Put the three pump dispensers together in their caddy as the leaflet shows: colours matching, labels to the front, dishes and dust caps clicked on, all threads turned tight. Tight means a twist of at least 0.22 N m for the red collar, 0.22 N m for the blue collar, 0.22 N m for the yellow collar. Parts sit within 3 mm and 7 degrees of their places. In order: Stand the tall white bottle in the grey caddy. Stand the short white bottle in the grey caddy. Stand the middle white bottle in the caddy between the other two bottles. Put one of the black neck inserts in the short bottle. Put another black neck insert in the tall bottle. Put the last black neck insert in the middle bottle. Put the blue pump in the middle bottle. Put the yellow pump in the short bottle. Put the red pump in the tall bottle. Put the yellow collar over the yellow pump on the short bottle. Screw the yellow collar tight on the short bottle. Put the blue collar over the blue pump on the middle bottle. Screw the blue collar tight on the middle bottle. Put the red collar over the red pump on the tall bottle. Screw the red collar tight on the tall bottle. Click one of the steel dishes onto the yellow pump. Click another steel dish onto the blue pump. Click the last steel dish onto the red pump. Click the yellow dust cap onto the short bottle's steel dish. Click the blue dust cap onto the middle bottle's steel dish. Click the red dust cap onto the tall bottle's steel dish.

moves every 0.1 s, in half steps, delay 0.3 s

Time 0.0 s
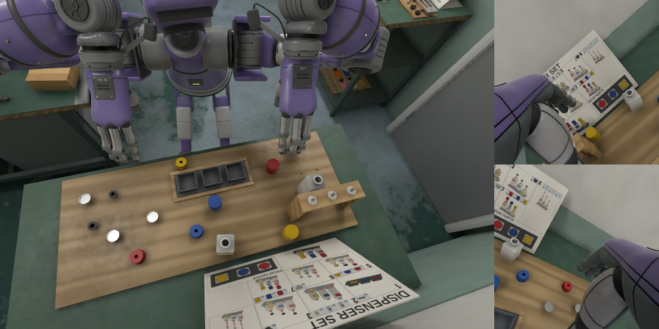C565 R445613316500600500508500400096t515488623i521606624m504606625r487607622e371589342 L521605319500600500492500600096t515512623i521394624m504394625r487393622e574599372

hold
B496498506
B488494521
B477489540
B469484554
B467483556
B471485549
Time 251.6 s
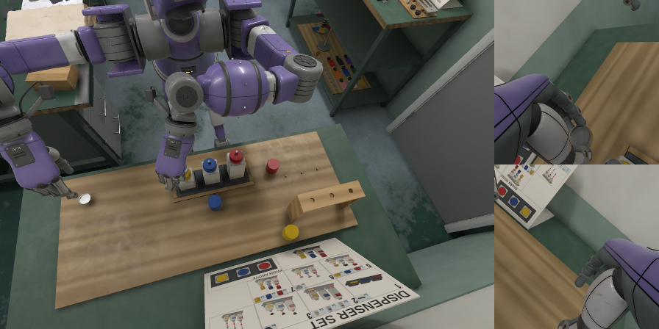C565 R404635295500600500543500410032t515515624i515579625m507544574r490540566e341616362 L462644308500600499526501597025t515474624i524434626m506434625r490459557e538610360

L541520531
L518516516
hold
hold
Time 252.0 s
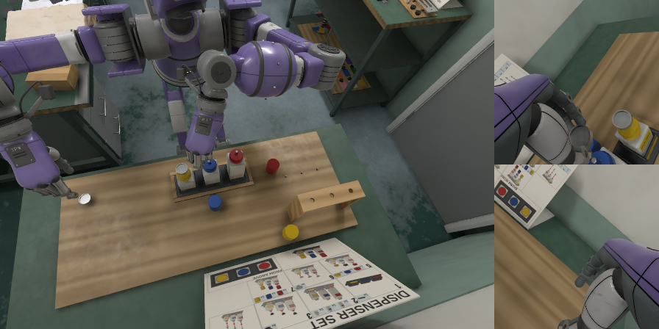C565 R404635295500600500543500410032t515515624i515579625m507544574r490540566e341616362 L477642320500600499526501597025t515474624i524434626m506434625r490458556e552611371

hold
L501500498
L501502496502500499500
L499504496505500497500
L499506496507500498500
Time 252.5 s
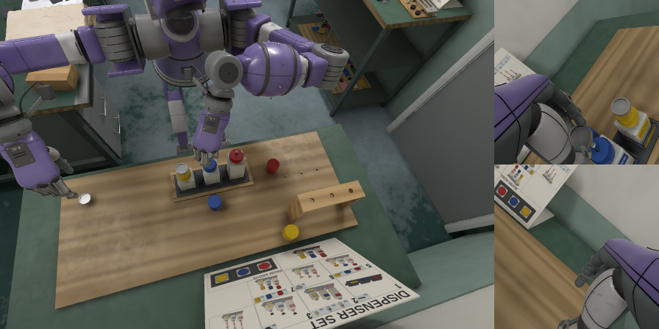C565 R404635295500600500543500410032t515515624i515579625m507544574r490540566e341616362 L479644322500600500526500597025t515474624i524434626m506434625r490458556e555613372

L499506496507500498500
L499508498
L500510500
L500512500
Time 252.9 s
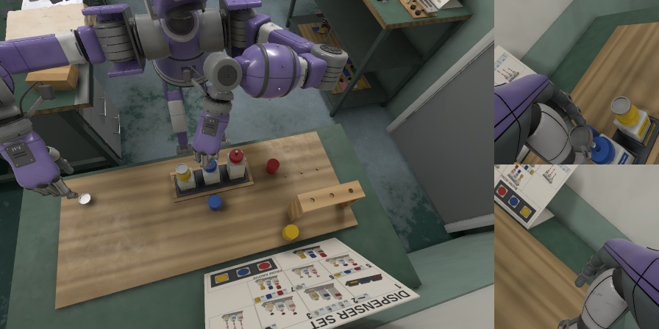C565 R404635295500600500543500410032t515515624i515579625m507544574r490540566e341616362 L479645321501600503526497597025t515474624i524434626m506434625r490458556e554612371

L500512500
L500512500
L500512500
L500512500
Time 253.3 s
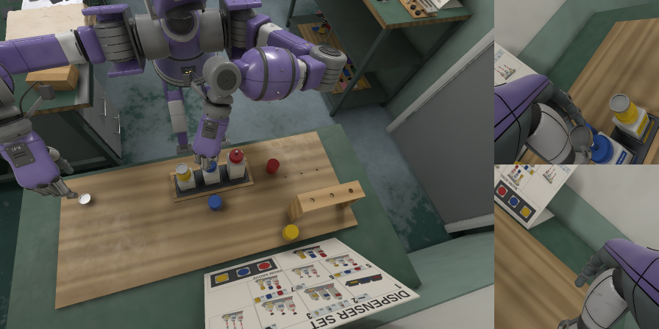C565 R404635295500600500543500410032t515515624i515579625m507544574r490540566e341616362 L479646321502600505526495597025t515474624i524434626m506434625r490458556e553613371

L500512500
L500512500
L500512500e503498503
L500512500
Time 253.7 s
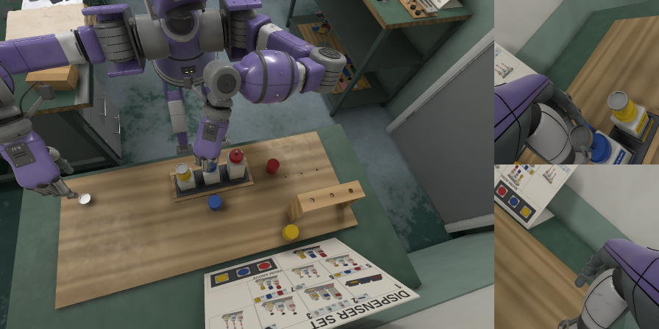C565 R404635295500600500543500410032t515515624i515579625m507544574r490540566e341616362 L479649321502600505526495597025t515474624i524434626m506434625r490458556e554615371

L500510500
hold
hold
Lt501481495i499510497m500509497r500499499
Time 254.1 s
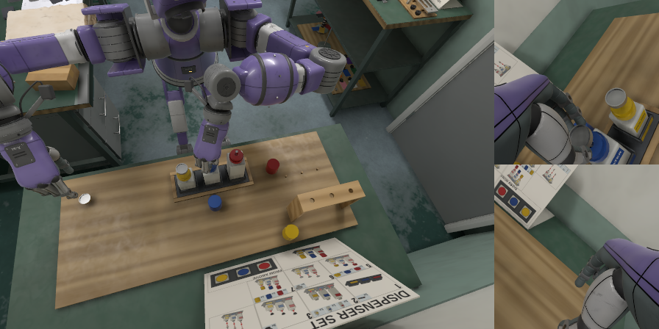C565 R404635295500600500543500410032t515515624i515579625m507544574r490540566e341616362 L479651321502600505526495597025t515474624i524434626m506434625r490458556e554615371

Lt500492499i500504499m500504499r500499500
Lt500501500i500499500m500499500r500501500
Lt500501500r500501501
Lt500501500i499498500m500498500
Lt500501500i500498500m500498500
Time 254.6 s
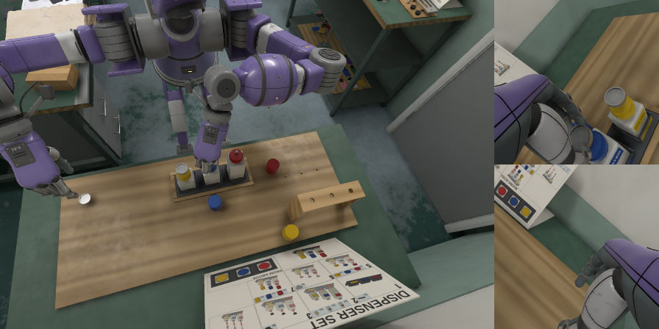C565 R404635295500600500543500410032t515515624i515579625m507544574r490540566e341616362 L479652321502600505526495597026t515475625i524434626m506434626r490457556e554615371

Lt500504500i500495500m500495500
Lr500501504
Lt500501500r500502506
Lr500502506
Lm501500500r500501505
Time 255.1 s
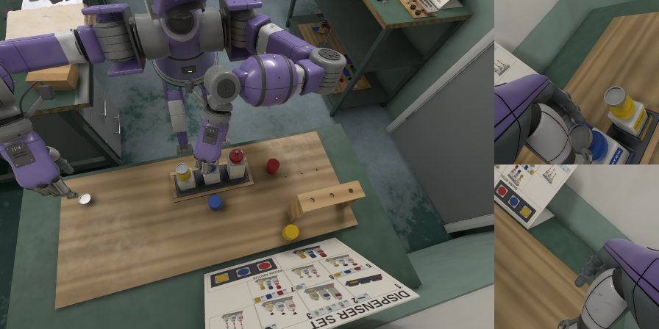C565 R404635295500600500543500410032t515515624i515579625m507544574r490540566e341616362 L479652321502600505526495597033t515478625i524430626m506430626r490458557e554615371

L502488501495500503500
L501474502491500504500
L501474504r500500501
hold
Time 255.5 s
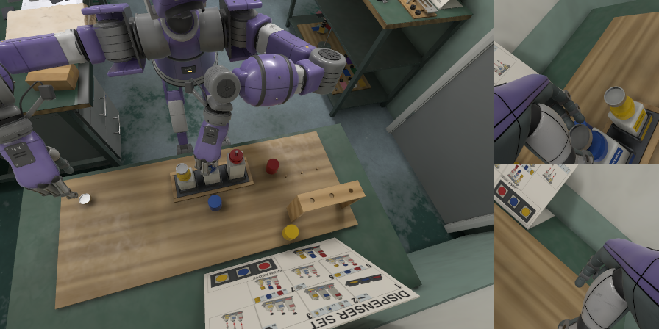C565 R404635295500600500543500410032t515515624i515579625m507544574r490540566e341616362 L479652321502600505526495597037t515479625i524427626m506427626r490460564e554615371

L500498500500500500500
hold
L500500500t500497500i500503500m500502500
Lt500492500i500509500m500508500
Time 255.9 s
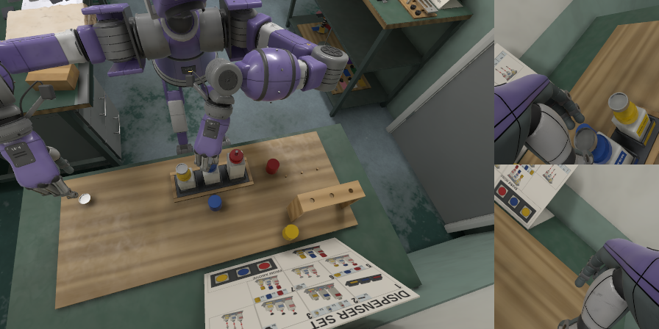C565 R404635295500600500543500410032t515515624i515579625m507544574r490540566e341616362 L479648321500600500526500597037t515479625i524427626m507427626r490460566e555614372

L498502499t500487500i500513500m500513500
Lt500492500i500507500m500507500
L500502500t501490497i499506498m499505498r500499499
Lt500498500i500504500m500504500r500499500
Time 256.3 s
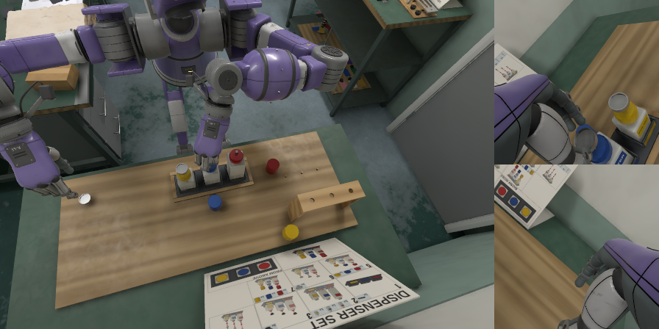C565 R404635295500600500543500410032t515515624i515579625m507544574r490540566e341616362 L479648321500600500526500597026t515474625i524433626m507433626r490460566e555614372

Lt500496499i500504499m500503499
L500504500t501488496i499507498m500507497r500500498
L500508500t500499500i501500500m500501500r500500501
L500518500t500496499i500502500m500503500r500501500
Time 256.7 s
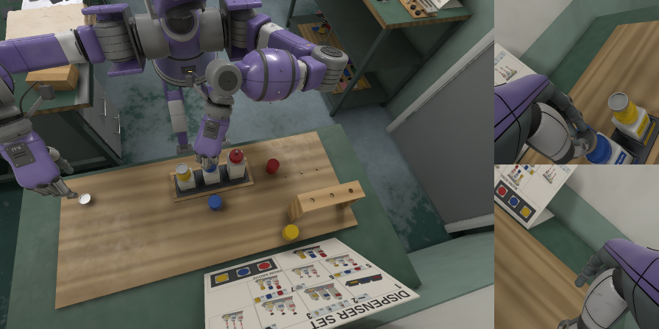C565 R404635295500600500543500410032t515515624i515579625m507544574r490540566e341616362 L479649321500600500526500597009t515465624i524442625m506441625r490459565e555614372

L499526502t499507503i501497501m500497502r500500502
L499526502500500500500t499504502
L499524502t500505502i501494502m500495503
Lt500506502i501493503m500494504
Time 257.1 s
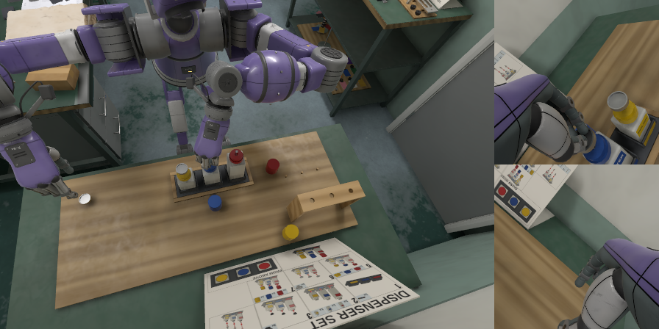C565 R404635295500600500543500410032t515515624i515579625m507544574r490540566e341616362 L479650321500600500526500597000t516460623i523446624m506445624r490460565e555615372

Lt500507502i501492503m500493504
L500508500t500508502i502491503m500492505
L500490500t500509502i502490503m501491505
L500486500t500509502i502489503m501491505
L500490500t500509502m501492503
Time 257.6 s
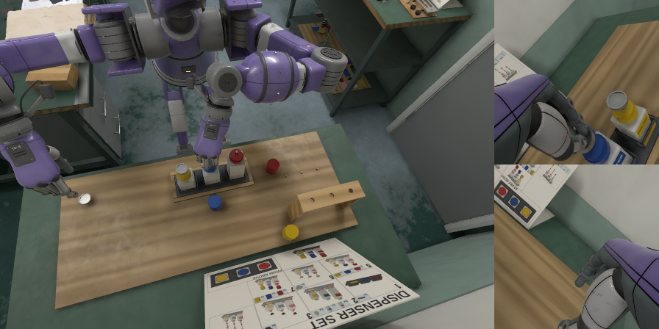C565 R404635296500600500543500410032t515515624i515579625m507544574r490540566e341616362 L479651321500600498526502597000t515460623i522447624m506447623r490459566e555616372

Lt500501500i500501499m500497500
Lt500496499i499505498m500503498
Lm500505498
hold
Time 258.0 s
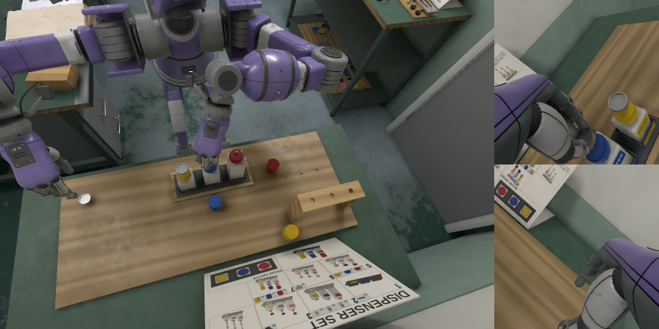C565 R404635295500600500543500410032t515515624i515579625m507544574r490540566e341616362 L479649321500600500526500597015t515467625i524437627m507438628r490459566e555615372

Li500501500
hold
Rt500499500i500502500m500500501
Rt500493501i501508501m499501511
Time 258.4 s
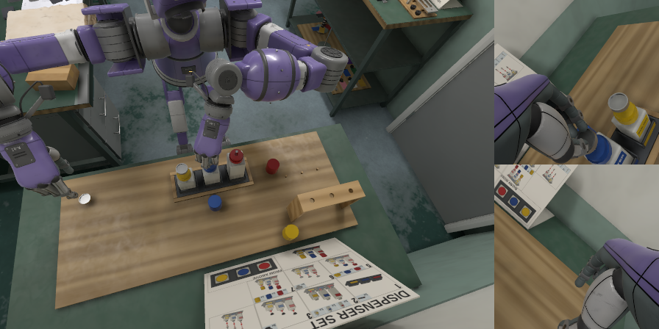C565 R404635295500600500543500410032t515515624i515579625m507544574r490540566e341616362 L479648321500600500526500597008t515465624i524441625m507441626r490459566e555615372

Rt500484501i504514501m498514534
Rt500478499i506521499m499537546
Rt500481498i506518498m501557536
Ri505511498m502541516
Rm501526501
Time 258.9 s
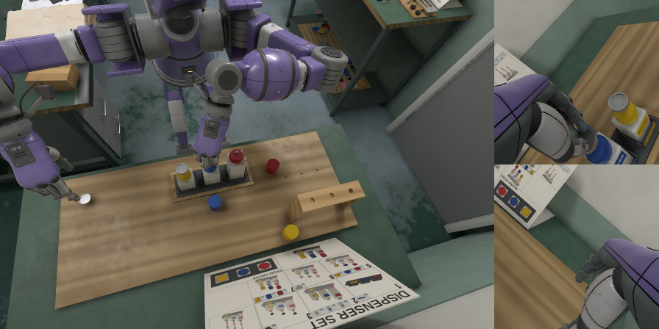C565 R404635295500600500543500410053t515503625i518591626m505550600r490540566e341616362 L479648321500600500526500597008t515465624i524442625m507442626r490459566e555615372

Rm500511499
hold
hold
R487524502t500510501i500495501m500494499 L522486504500498500500t500506500i500494500m500494500
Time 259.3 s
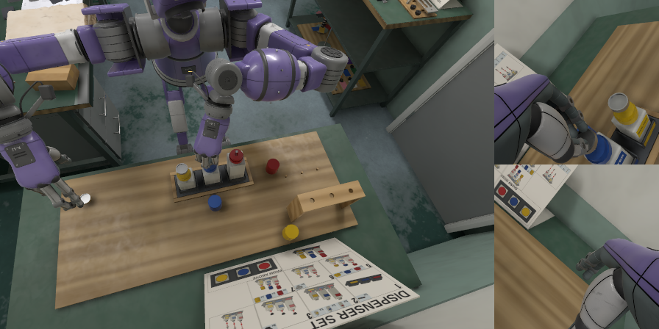C565 R404635295500600500543500410096t515488623i524606624m506602626r490540566e341616362 L479648321500600500526500597008t515465624i524442625m507442626r490459566e555615372

R473552507t500516501i500489501m500488499 L547470510500494500500t500511500i500489500m500489500
R459582511t500515501i500488501m500488500 L577456516500492500500t500516500i500484500m499485500e545486555
R452598513t500512500i500489500m500488501 L592454520500490500500t500516500i500484500m499485500e551486569
R450608515i500489500m500488501 L606460521500490500500e550492577
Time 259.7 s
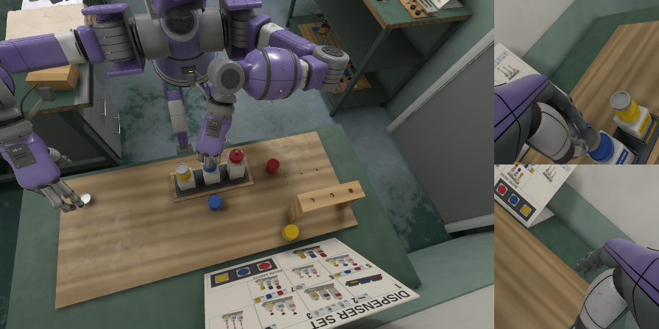C565 R403638295500600500543500410093t515494624i524602625m506602625r490540566e341617363 L482647322500600500525500597014t515468624i524439625m507438626r490459566e556615373

R450608513i500501500m500499500 L610470522500490500500
R451610511t501514499i500496500m500496499r500500498 L616478523500488500500i500499500
R455606512t500502500m500496499r500499500 L616486523502486499500
R464584510i500497500m500495500r500500501 L614490523502484499500
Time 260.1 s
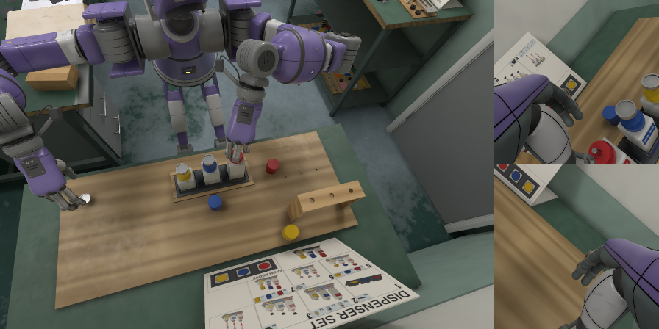C565 R393658298500600500543500410063t515509624i524587626m506586626r490540566e335625373 L501638326500600499518501598048t515485624i524421625m506422626r490459566e566613386

R473560507t500498500m500499500r500500501 L614494523500482500500
R486532504t500498500i500498500m500499500 L614496523500482500500
L616498523500484500500e516510575
L612498522501484498500
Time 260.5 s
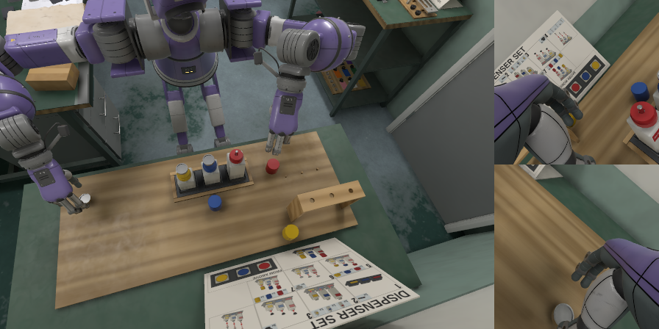C565 R385678300500600500543500410057t515512624i524585626m506583625r490540566e332629383 L525635330500600500508500600050t515486624i524421625m506421626r490459566e574616403

L606498522501484498500
L582500518500488500500
L559500511500492500500
L532500505
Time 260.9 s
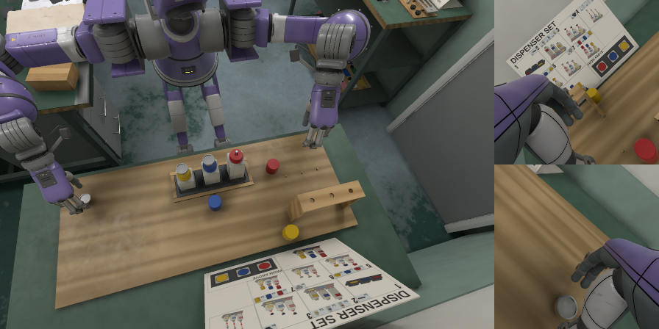C565 R384680301500600500543500410057t515512624i524583626m506583625r490540566e332630384 L548635335500600500496500600050t515486624i524421625m506421626r490459566e578619419

L510502501501498498500
L500502500
hold
R500502500t500503500i500498500m500498500
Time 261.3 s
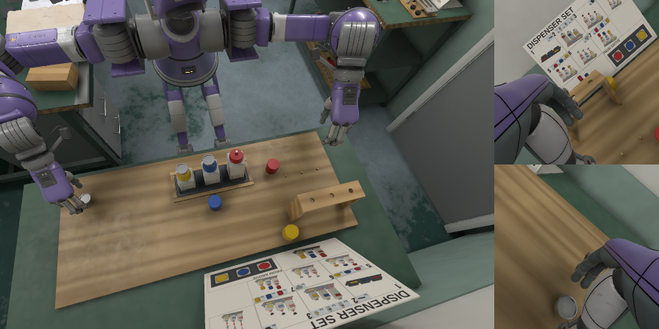C565 R384680301500600500543500410057t515511624i524583626m506582625r490540566e332630384 L559635337500600500491500600050t515486624i524421625m506421626r490459566e579621425

R498508499t500505500i500495500m500495500
R496518501
R496522501t500504500i500495500m500495500
R498522499t500504500i500495500m500495500
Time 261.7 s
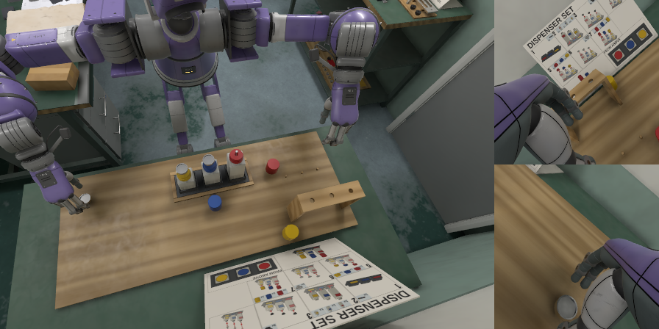C565 R384680301500600500543500410054t515513624i524582626m506581625r490540566e332630384 L559635337500600500491500600050t515486624i524421625m506421626r490459566e579621425

R500516500i500494500m500496500
R500510500t500504500i500494500m500496500
R500504500t500504500i500494500m500496500
Rt500504500i500494500m500496500
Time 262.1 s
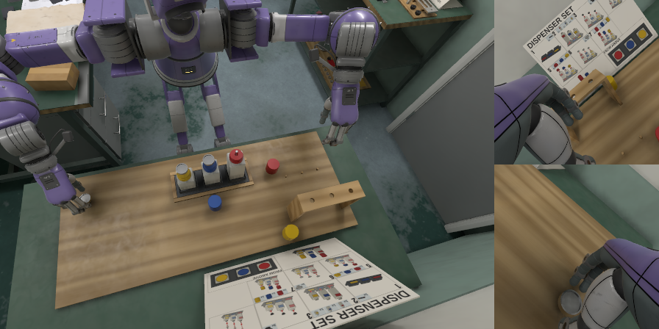C565 R383684301500600500543500410042t515518624i524575626m506575625r490540566e332630384 L559635337500600500491500600050t515486624i524421625m506421626r490459566e579621425

R500500500500502500500t500504500i500494499m500496500
Rt500504500i500494499m500496500
Rt500499500i500499500m500496500
Rm500496500
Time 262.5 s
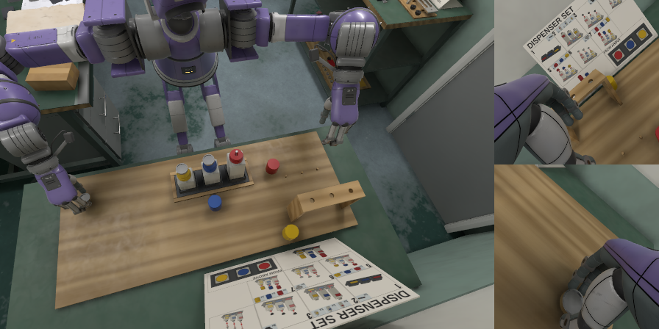C565 R383685301500600500543500410031t515522624i524568626m506570625r490540566e332630384 L559635337500600500491500600050t515486624i524421625m506421626r490459566e579621425

Rm500498500
R500496500t500510498i499495499m500498499r500500499
R508476502t501518496i499492498m500496498r500500497
R520454504t501515497i499493498
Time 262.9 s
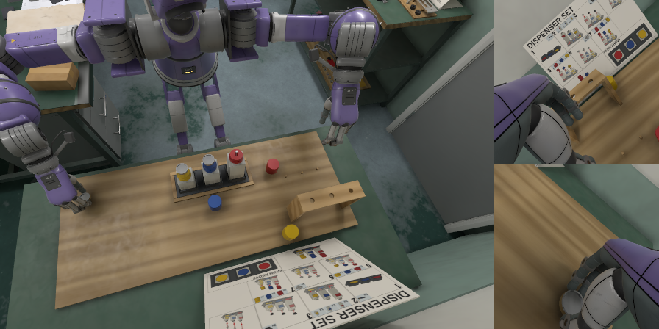C565 R383685301500600500542500409030t515521624i524567626m506566625r490540566e332630384 L559635337500600500491500600050t515486624i524421625m506421626r490459566e579621425

R551442511t501515497i499492498m500494498r500500497
R582444518r500500497
R600446523m500493497r500500497 L500500500
R603446524t502517496i499490497m500492497r500500497
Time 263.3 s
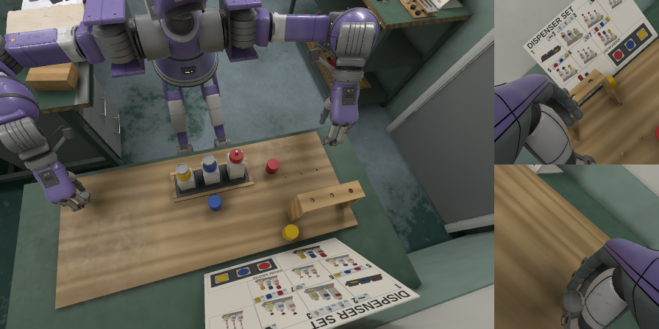C565 R386679301500600500542500409027t515525624i524566626m506566625r490540563e332629384 L559635337500600500491500600050t515486624i524421625m506421626r490459566e579621425

R600446523t502519495i498489497m500491497r500501497
R603446524t502520494e537468423 Le498500499
R602448521r500501498e543458423
R602450521i498489496r500501498
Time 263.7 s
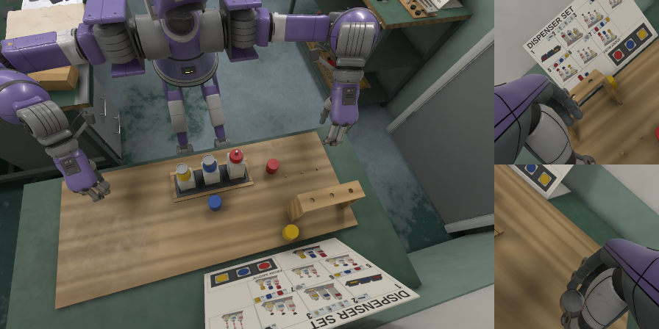C565 R406668306500600500542500409026t515525624i524566626m506566625r490540559e334627375 L559635337500600500491500600050t515486624i524421625m506421626r490459566e579621425

R603454524m500491496
R605454524500498500500
R606456522e584446426
R610458524e595442432
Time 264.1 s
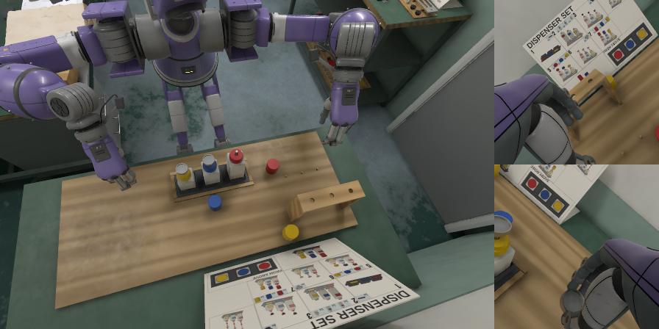C565 R427657310500600500542500409026t515525624i523566625m506566625r490542557e343619358 L559635337500600500491500600050t515486624i524421625m506421626r490459566e579621424

R608462523i499489497r500501499e600444442
R605464524
R609466525
R612468524
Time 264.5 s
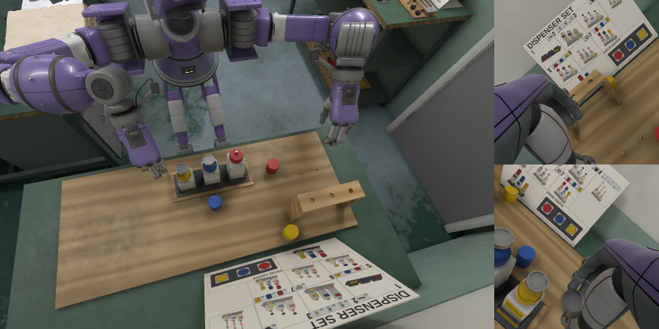C565 R449648315500600500542500409026t515525624i523566625m506565625r490542556e360609343 L559635337500600500491500600050t515486624i524421625m506421626r490459566e579621424

R610472524e612458479
R612472524e616460488
R607474525e612470495
R602478523e606476502
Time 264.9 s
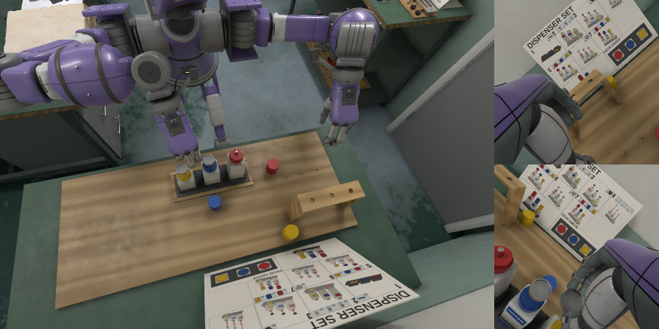C565 R471642320500600500543500409026t515525624i524566625m506565625r490543555e382600333 L559635337500600500491500600050t515486624i524421625m506421626r490459566e579621424

R580492519
R555506512
R526512505
hold
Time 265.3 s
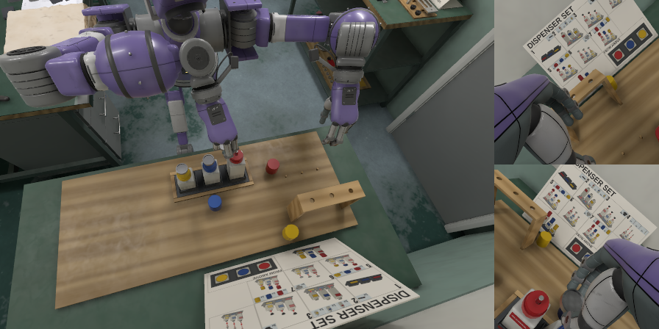C565 R491637324500600500542500409026t515525624i524566625m506565625r490543555e405593332 L559635337500600500491500600050t515486624i524421625m506421626r490459566e579621424

hold
hold
hold
R500500500504500499500
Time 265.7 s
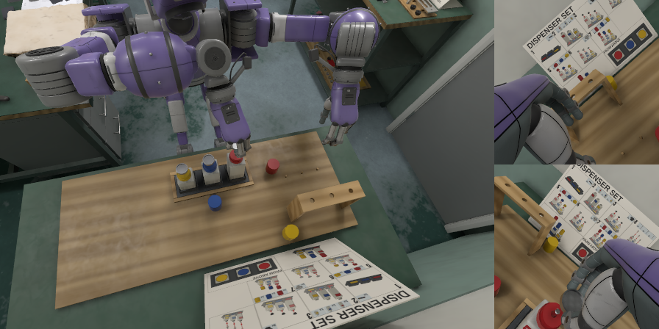C565 R498638326500600500543500409026t515525624i524566625m506565625r490543555e413592332 L559635337500600500491500600050t515486624i524421625m506421626r490459566e579621424

R501500498506500500500
R501502498508500500500
R500502500508500500500
R500502500508500500500
R500504500508500502500
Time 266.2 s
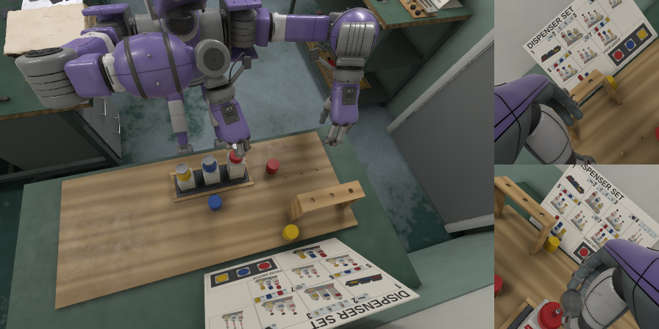C565 R498638326500600502543502410026t515525624i524566625m506565625r490543555e413593332 L559635337500600500491500600050t515486624i524421625m506421626r490459566e579621424

R500508500506500502500
R502510501
R500512500
R500512500
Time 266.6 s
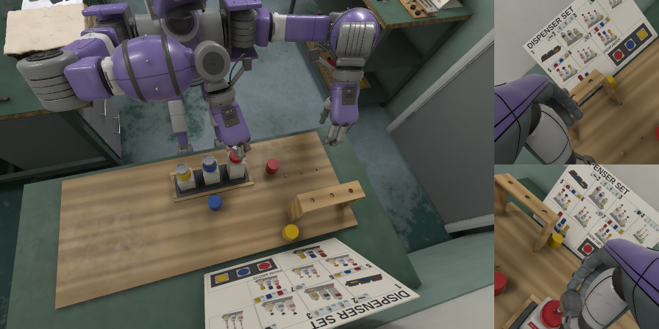C565 R498639326500600507543506410026t515525624i524566625m506565625r490543555e413594331 L559635337500600500491500600050t515486624i524421625m506421626r490459566e579621424

R500512500
R500512500t503520495m499491497
R500512500
R500512500
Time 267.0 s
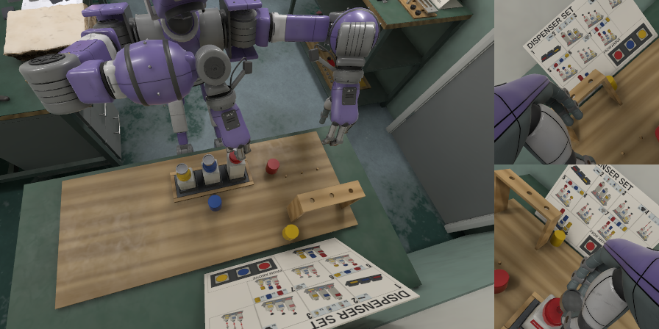C565 R498641326499600509543508410026t515525624i524566625m506565625r490543555e413595331 L559635337500600500491500600050t515486624i524421625m506421626r490459566e579621424

R500512500
R500512500
R500512500
R500510500
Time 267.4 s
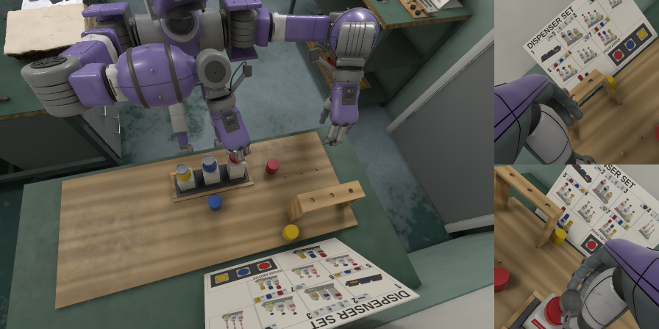C565 R498643326500600509543508410026t516525624i524566625m506565625r490543555e413597330 L559635337500600500491500600050t515486624i524421625m506421626r490459566e579621424

hold
hold
hold
Rt500512497i499493498m500495498
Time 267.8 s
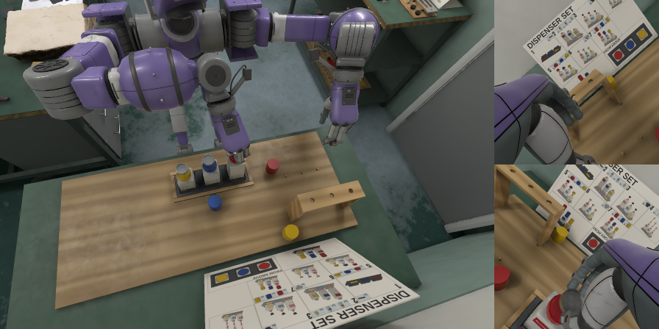C565 R498646326499600509543508410026t516525624i524566625m505565625r490543555e413598330 L559635337500600500491500600050t515486624i524421625m506421626r490459566e579621424

Rt500502500i500499500m500499500
Rt500499500i500501500m500501500
Rt500499500i500502500m500501500
Rt500499500i500502500m500502500
Rt500498500i500502500m500503500
Rt500497500i500503500m500503500
Rt500498500i500503500m500503500r500499502
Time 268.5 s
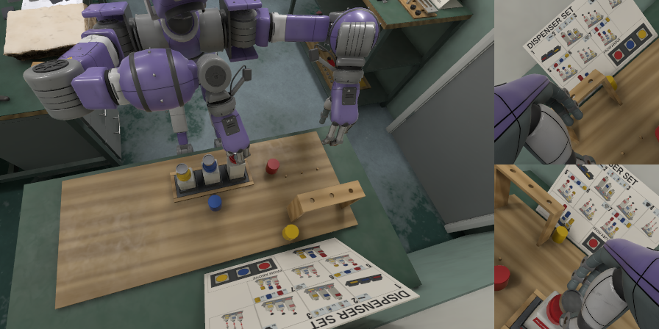C565 R498646326500600509543508410030t516523624i524568625m506567625r490543555e413598330 L559635337500600500491500600050t515486624i524421625m506421626r490459566e579621424

Rt499500500m500503500r500499505
Rr500499506
R499496502496500499500m501501500r500499505
R499482504488500499500r500499505e501476511
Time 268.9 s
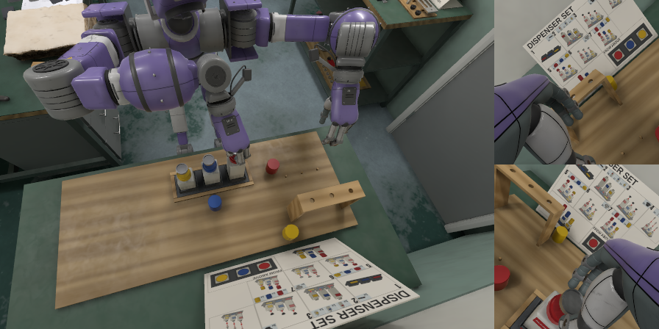C565 R498646326500600509543508410036t516520625i524571625m506570625r490542557e413598330 L559635337500600500491500600050t515486624i524421625m506421626r490459566e579621424

R498476506484500499500r500499504
R500482506487500500500r500499503
hold
hold
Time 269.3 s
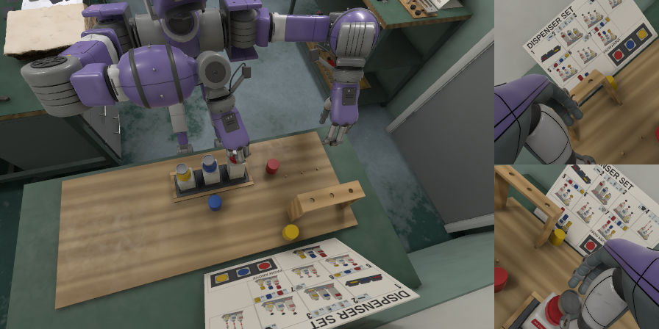C565 R498644326500600504543503410036t515521625i524572626m506572625r490541564e413596330 L559635337500600500491500600050t515486624i524421625m506421626r490459566e579621424

hold
Rt500505500i499495500m500496500
R500500500t500511500i499489500m500490500
Rt500512500i500487500m500488500
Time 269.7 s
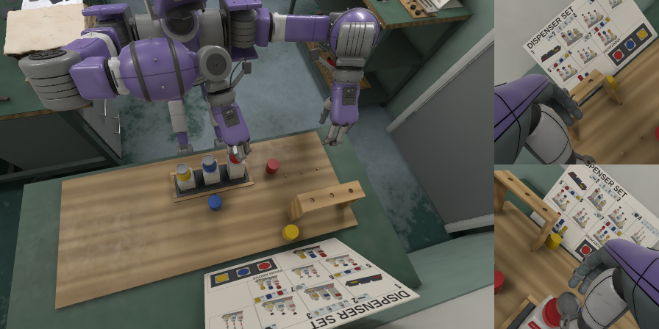C565 R498643327500600500543500409036t515521625i524572626m507572625r490540566e414594332 L559635337500600500491500600050t515486624i524421625m506421626r490459566e579621424

Rt500502500i500498500m500499500
Rt501510497i499495498m499496498r500500499
Rt500503500i500497500m500496500r500500501
Rm500496500
